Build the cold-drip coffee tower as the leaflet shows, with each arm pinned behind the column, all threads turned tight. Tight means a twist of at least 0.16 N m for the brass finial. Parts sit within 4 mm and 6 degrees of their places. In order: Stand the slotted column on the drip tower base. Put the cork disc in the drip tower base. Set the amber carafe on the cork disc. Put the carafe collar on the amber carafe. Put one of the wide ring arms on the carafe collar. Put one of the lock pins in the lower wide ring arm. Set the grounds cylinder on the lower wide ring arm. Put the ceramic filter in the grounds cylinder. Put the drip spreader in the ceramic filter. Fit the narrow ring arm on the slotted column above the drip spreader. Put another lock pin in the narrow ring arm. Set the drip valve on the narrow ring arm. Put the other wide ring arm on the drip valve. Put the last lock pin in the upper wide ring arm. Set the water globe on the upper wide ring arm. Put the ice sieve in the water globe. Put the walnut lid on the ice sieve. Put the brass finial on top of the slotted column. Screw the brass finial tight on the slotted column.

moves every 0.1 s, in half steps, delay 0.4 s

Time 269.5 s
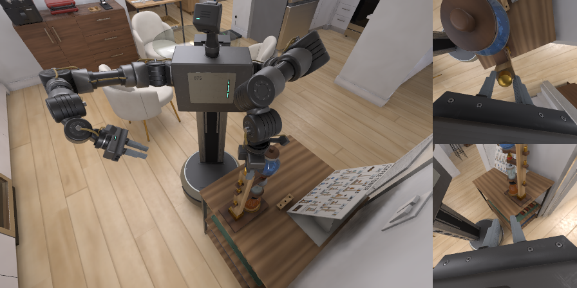C550 R437646361580560508509501400024e350610415 L527641339499600500509500400037e564567392

L500500500502394500500
L500500500500416500487e500500500
L500500500500478500500
L500498500500542500500
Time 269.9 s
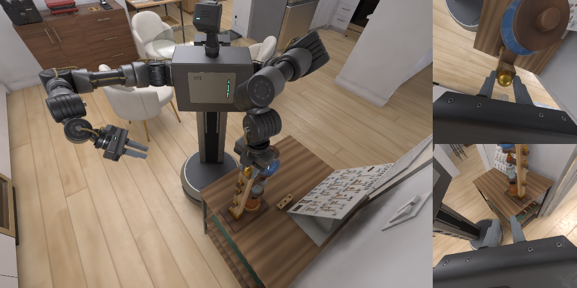C550 R437646361580560508509501400024e350610415 L527641339499600500579501438037e564567392

L500500502500586500500e492482514
L502500502498604500500
L502498500498610500500e500490508
L502500500498610500500
